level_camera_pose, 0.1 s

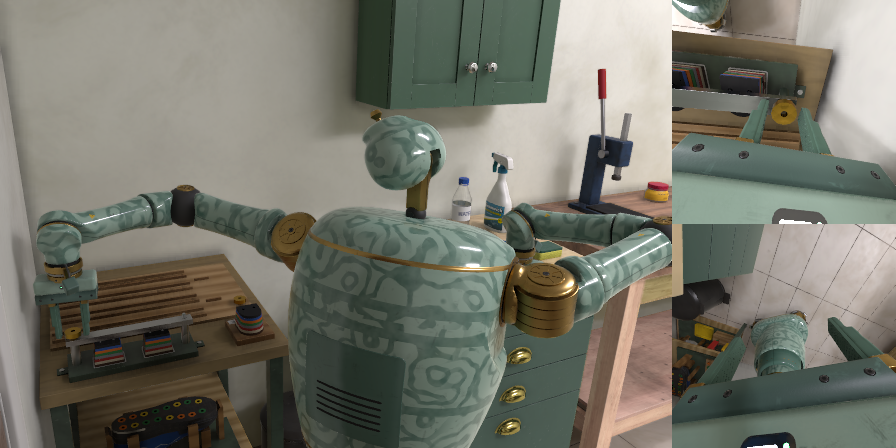R 428 628 1242, 0 100 0, 87 0 -49, 110. L -523 611 1062, 0 100 -1, -95 0 -31, 40. Base. Camera 1564, 1 33 94, 100 -2 0
R607657560500600500587500451110 L369653515500600499405500469040 B500500500

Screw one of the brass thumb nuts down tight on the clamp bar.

L369653515500600500423500436024
